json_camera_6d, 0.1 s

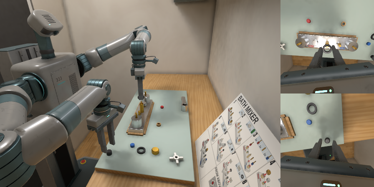R -134 218 708, 5 91 42, -49 39 -78, 41. L 4 12 931, 5 91 42, 1 42 -91, 37. Base. Camera 556, -5 -91 -42
{"right": {"position": [-0.134, 0.218, 0.708], "rotation": [0.871, 0.162, -0.464, -0.488, 0.390, -0.781], "gripper": 0.041}, "left": {"position": [0.004, 0.012, 0.931], "rotation": [0.999, -0.052, -0.010, 0.013, 0.420, -0.907], "gripper": 0.037}, "base": [0.000, 0.000, 0.000]}

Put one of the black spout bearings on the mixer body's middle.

{"right": {"position": [-0.134, 0.218, 0.707], "rotation": [0.871, 0.162, -0.464, -0.488, 0.390, -0.781], "gripper": 0.041}, "left": {"position": [0.004, 0.021, 0.936], "rotation": [0.999, -0.052, -0.010, 0.013, 0.421, -0.907], "gripper": 0.032}, "base": [0.000, 0.000, 0.000]}
